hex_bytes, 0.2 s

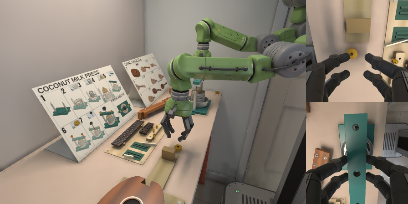R 261 260 941, 0 100 0, 91 0 -41, 28, tips 18 -22 146, 18 22 146, -18 22 146, -18 -22 146. L 84 372 551, -3 100 2, -89 -4 44, 26, tips 19 21 147, 18 -21 147, -18 -21 147, -18 21 147. Base. Camera 440, 0 40 92, 100 1 0

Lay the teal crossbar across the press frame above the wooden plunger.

800800800800800800E5480080080080080080080080080080080080085178583884C7FC789CAC800800800800800800800800800800800800800800800
